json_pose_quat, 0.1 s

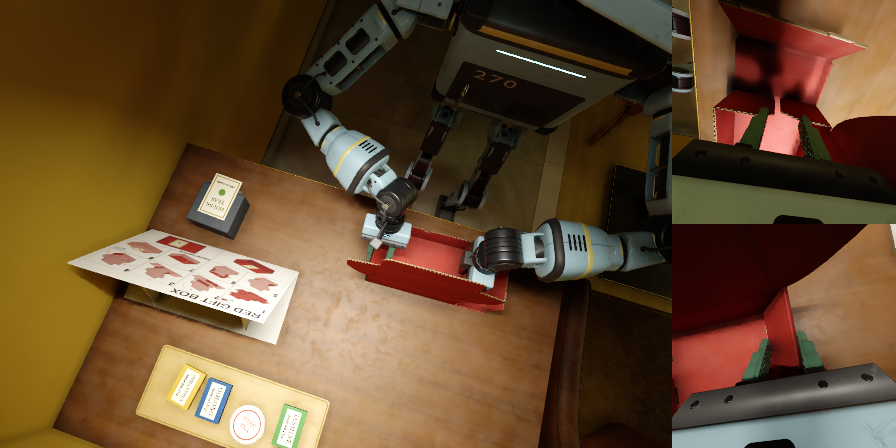R 507 -156 48, 47 5 -88, 11 -99 0, 36. L 477 63 81, 7 -1 -100, 99 10 7, 43. Base. Camera 753 -183 1074, -27 -10 -96, -35 94 0
{"right": {"position": [0.507, -0.156, 0.048], "rotation": [0.014, -0.968, -0.052, -0.244], "gripper": 0.036}, "left": {"position": [0.477, 0.063, 0.081], "rotation": [0.028, 0.672, 0.740, 0.021], "gripper": 0.043}, "base": [0.000, 0.000, 0.000]}

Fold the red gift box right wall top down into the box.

{"right": {"position": [0.507, -0.163, 0.033], "rotation": [0.014, -0.969, -0.056, -0.240], "gripper": 0.023}, "left": {"position": [0.473, 0.065, 0.068], "rotation": [0.020, 0.673, 0.739, 0.019], "gripper": 0.044}}
